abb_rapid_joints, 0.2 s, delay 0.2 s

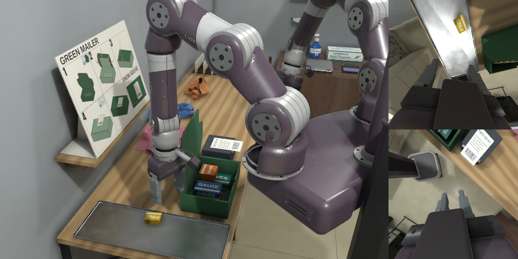R joints 17 35 19 98 26 35 -129, 443 -245 246, 0 26 -97, 100 0 0, 28. L joints 22 42 15 124 -33 0 21, 330 295 172, -1 0 -100, 18 -98 0, 72. Torso joints 947. Base. Camera -405 717 841, 72 -50 -49, -57 -82 0
T_ROB_R: MoveAbsJ [16.6,35.0,19.2,97.8,25.7,35.1,-128.9], vmax, fine, tool0;
T_ROB_R: g_MoveTo 27.6;
T_ROB_L: MoveAbsJ [21.6,42.0,14.5,124.1,-32.7,-0.2,21.4], vmax, fine, tool0;
T_ROB_L: g_MoveTo 72.4;
Set_torso [946.9];
Set_base [0.0,0.0,0.0];

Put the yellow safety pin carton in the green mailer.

T_ROB_R: MoveAbsJ [16.6,35.0,19.2,97.8,25.6,35.1,-128.8], vmax, fine, tool0;
T_ROB_L: MoveAbsJ [24.0,54.8,-5.6,129.9,-29.5,1.1,10.9], vmax, fine, tool0;
Set_base [0.0,0.1,0.0];
